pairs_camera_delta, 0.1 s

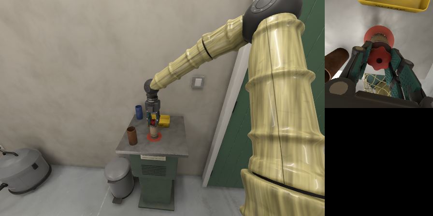R -56 85 749, 0 87 50, 97 12 -21, 37. Base. Head -26 30. Camera 1454, 0 -87 -49

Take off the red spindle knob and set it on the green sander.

position x=-1 y=-2 z=+1 rotation rx=-0.3 ry=-23.4 rz=-13.3 grip=-37 | base forward=+0 left=+0 turn_left=+0.0
